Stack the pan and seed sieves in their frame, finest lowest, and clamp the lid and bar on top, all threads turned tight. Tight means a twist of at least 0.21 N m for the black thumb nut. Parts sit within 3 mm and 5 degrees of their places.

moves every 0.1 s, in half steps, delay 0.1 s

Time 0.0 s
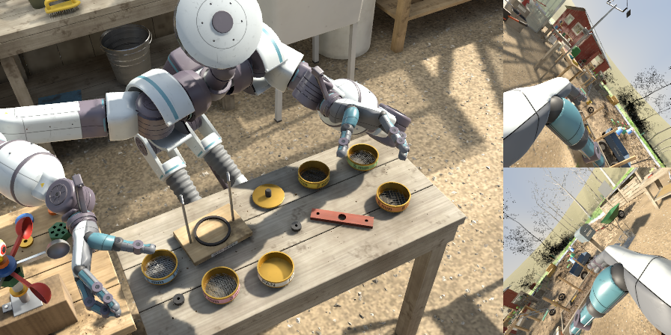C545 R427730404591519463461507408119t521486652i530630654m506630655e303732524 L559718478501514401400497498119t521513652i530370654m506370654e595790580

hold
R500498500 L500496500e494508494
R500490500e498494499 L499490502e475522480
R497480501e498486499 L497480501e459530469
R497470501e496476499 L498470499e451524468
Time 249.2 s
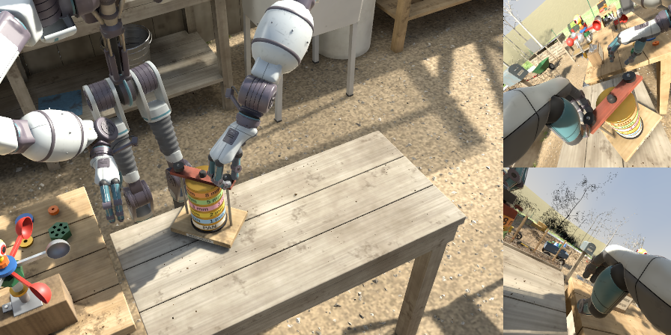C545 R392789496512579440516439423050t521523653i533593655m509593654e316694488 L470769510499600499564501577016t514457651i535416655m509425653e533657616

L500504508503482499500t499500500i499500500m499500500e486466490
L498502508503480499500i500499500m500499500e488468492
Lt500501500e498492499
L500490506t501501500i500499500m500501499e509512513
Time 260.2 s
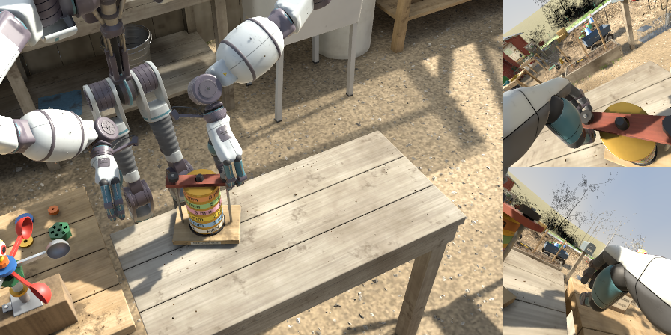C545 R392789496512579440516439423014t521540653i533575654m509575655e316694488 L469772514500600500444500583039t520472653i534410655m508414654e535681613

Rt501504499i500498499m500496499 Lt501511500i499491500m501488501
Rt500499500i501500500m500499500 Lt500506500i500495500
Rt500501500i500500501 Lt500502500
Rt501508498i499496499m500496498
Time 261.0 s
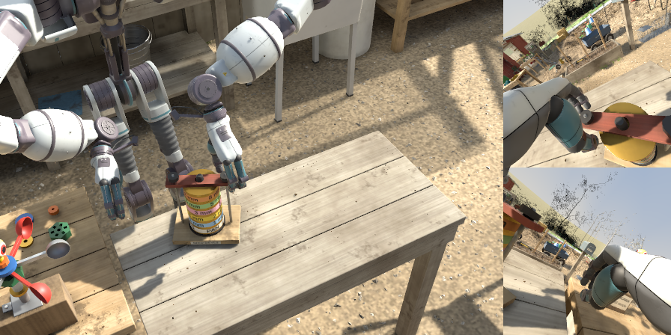C545 R392789496512579440516439423010t522543653i533573654m509573654e316694488 L469772514500600500444500583062t521483653i534401655m509401655e535681613

R507496511498500499500e501512503
R515494519e503524503
R519492527498498499500e505534506
R522492532498498499500e496548507
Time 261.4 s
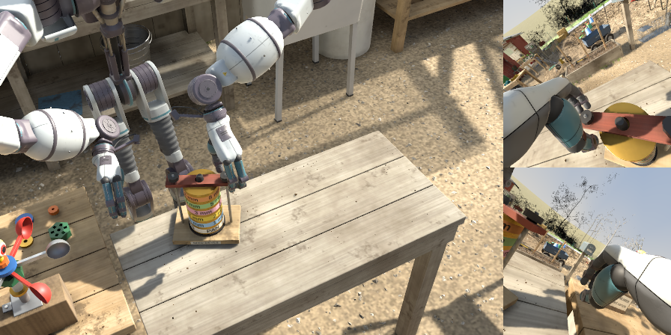C545 R394787499512578439516438423010t522542654i533573655m509574654e317698488 L469772514500600500444500583062t521483653i534401655m509401655e534681613

R525490533496498499500e474568517
R525490533496498499500e446590532
R523488534497498497500e437602541
R520488536495498496500e442604547
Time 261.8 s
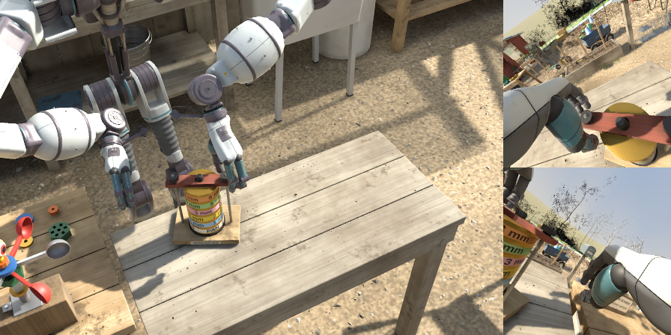C545 R399785506512577438516437424011t522542654i533573655m509574654e309715494 L469772514500600500444500583062t521483653i534401655m509401655e534681613

R524488537495496496500e456600547
R527488535494496498500e468592549
R528490538494496498500e478590550 L502502501
R535484544493496496500e489596555 L502494501
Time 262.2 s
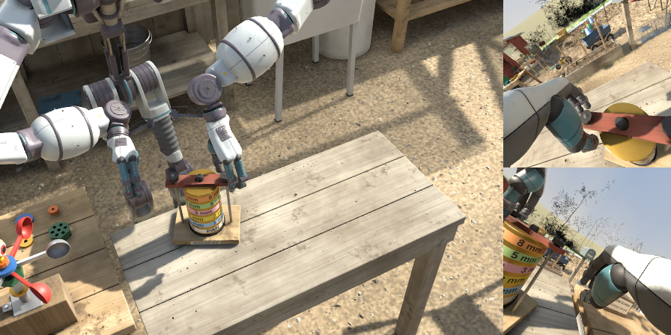C545 R404783513513576436517435426011t522542654i533573655m509574654e302735503 L469773514500600500444500583062t521483653i534401655m509401655e535681613

R538484552493496496500e500602561 L500490500
R542484555492496498500e512604564 L499486502
R558480556490496497500e537602564 L500476500e500478500
R579480556490496497500e559604566 L502468501
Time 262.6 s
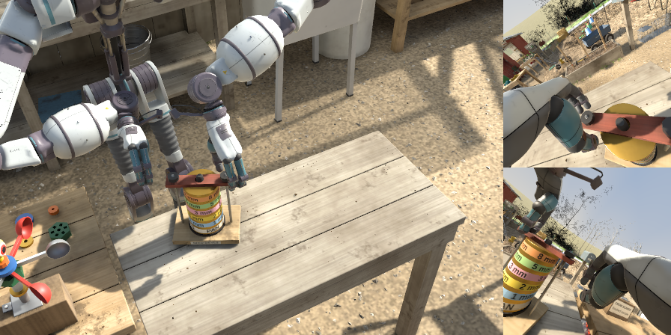C545 R412779523515573433517431429011t522542654i533573655m509574654e305755516 L469770514500600500444500583062t521483653i534401655m509401655e535679613

R591484538489496495500e563592566 L502468501
R588492514490496497500e551572560 L504476501
R565498499492496498500e531548541
R542498494e518528524
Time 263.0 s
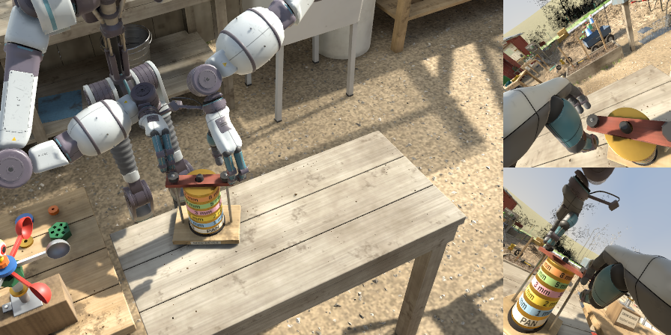C545 R429776529518568429518427434011t522542654i533573655m509574654e317771528 L470764515500600499444500583062t521483653i534401655m509401655e535675614

R518500495e505512510 L498500499
R507498498499498497500
hold
hold
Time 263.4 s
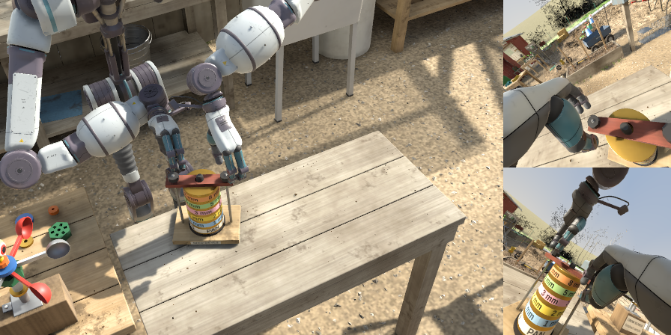C545 R433776528519567428517426435011t522542654i533573655m509574654e317773529 L469764514500600500444500583062t521483653i534401655m509401655e535675614

hold
L495502494t500498500i500501500m500501500
L492504491t500494500i500505500m500505500
L492508491t500491500i500508500m500508500
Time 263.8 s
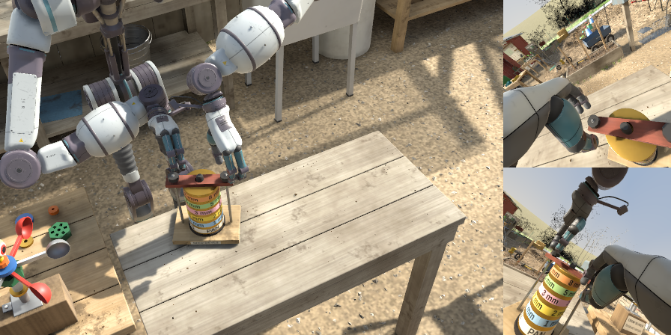C545 R433776528519567428517426435011t522542654i533573655m509574654e317773529 L469764514500600500444500583061t521482653i534401655m509401655e534676613

L495508494t500489500i500511500m500511500
L497510497t500490500i500511500m500511500
L500512500t500491500i500511500m500511500
R497502495e489502507 L499510502t500491500m500505500
